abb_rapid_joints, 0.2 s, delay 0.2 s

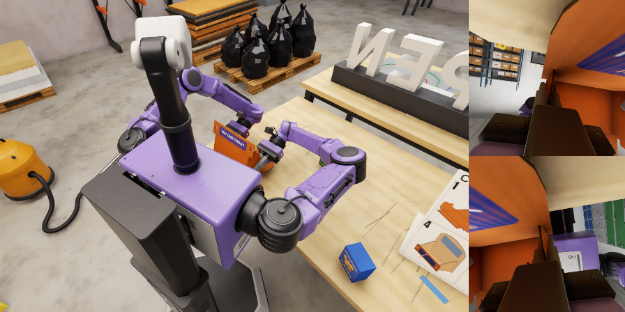R joints 88 19 71 81 115 123 -158, 332 -14 76, -93 17 -31, -18 -98 0, 7. L joints 112 8 29 79 45 -148 82, 364 164 77, -94 17 -31, -18 -98 0, 7. Torso joints 637. Base. Camera -208 -353 790, 55 44 -71, 58 -81 -5
T_ROB_R: MoveAbsJ [88.3,19.1,70.7,81.1,115.4,123.3,-157.6], vmax, fine, tool0;
T_ROB_R: g_MoveTo 6.5;
T_ROB_L: MoveAbsJ [112.4,8.1,29.3,79.1,45.5,-147.8,82.0], vmax, fine, tool0;
T_ROB_L: g_MoveTo 6.5;
Set_torso [637.0];
Set_base [0.0,0.0,0.0];

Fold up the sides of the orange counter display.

T_ROB_R: MoveAbsJ [94.7,17.6,70.0,77.0,109.4,124.3,-159.8], vmax, fine, tool0;
T_ROB_R: g_MoveTo 30.8;
T_ROB_L: MoveAbsJ [113.3,9.9,34.5,73.6,34.5,-142.0,77.9], vmax, fine, tool0;
T_ROB_L: g_MoveTo 0.0;
